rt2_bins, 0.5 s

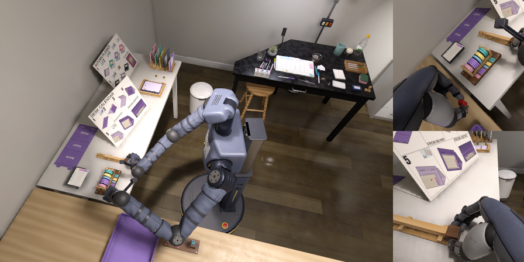R 616 -89 806, 61 -21 -76, -26 -96 6, 19, tips 15 29 124, 23 63 126, 6 62 125, -10 40 60, -21 40 54. L 590 222 986, -5 -7 -100, -83 55 0, 2, tips 15 -34 124, 16 -57 126, 7 -45 62, -10 -43 56, -22 -42 51. Base. Camera 245 704 2264, -5 -58 -81, -100 3 4

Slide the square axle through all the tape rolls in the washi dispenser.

0 128 128 148 128 128 128 244 128 128 128 128 128 128 128 128 128 127 129 126 128 129 127 128 128 128 128 128 128 255 129 127 128 128 128 128 128 128 128 128 128 128 128 128 128 128 128 128
